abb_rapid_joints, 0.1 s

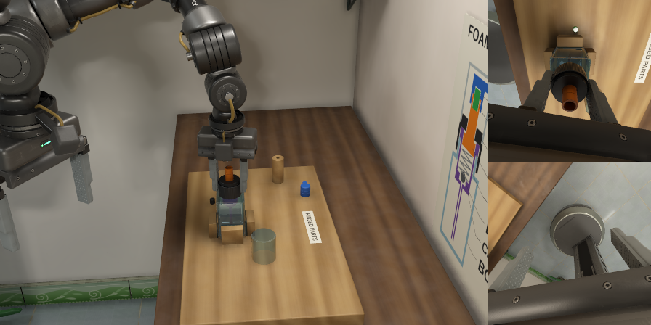R joints 149 25 -122 136 -50 34 -137, 360 -180 343, 0 0 -100, -42 -91 0, 110. L joints 111 29 -127 105 -60 11 -110, 522 247 143, 0 0 -100, 100 -5 0, 47. Torso joints 704. Base. Camera 682 -754 738, -11 87 -47, 99 11 -3
T_ROB_R: MoveAbsJ [148.7,24.7,-122.4,135.8,-49.5,33.8,-136.9], vmax, fine, tool0;
T_ROB_R: g_MoveTo 110.0;
T_ROB_L: MoveAbsJ [111.0,28.6,-127.1,104.7,-59.8,11.4,-109.9], vmax, fine, tool0;
T_ROB_L: g_MoveTo 46.5;
Set_torso [704.5];
Set_base [0.0,0.0,0.0];

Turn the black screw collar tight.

T_ROB_R: MoveAbsJ [148.7,24.7,-122.3,135.8,-49.5,33.9,-136.9], vmax, fine, tool0;
T_ROB_L: MoveAbsJ [110.4,29.1,-126.0,104.8,-60.9,11.0,-127.6], vmax, fine, tool0;
T_ROB_L: g_MoveTo 39.8;
Set_base [-0.1,0.0,0.0];
